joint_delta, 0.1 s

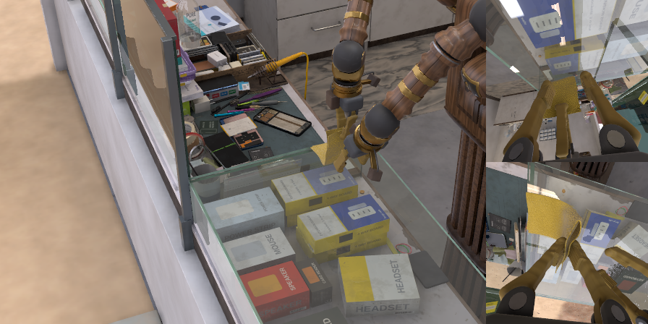R joints 133 2 36 95 -38 -52 52, 465 -65 245, 0 -3 -100, 0 100 -3, 2. L joints 135 -6 13 98 -132 35 68, 491 26 230, 5 -53 -85, 100 10 0, 45. Torso joints 439. Camera 1175 1350 1365, -24 -76 -61, -94 34 -5

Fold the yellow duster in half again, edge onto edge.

R496517500508499513492498 L500500500499500501501500
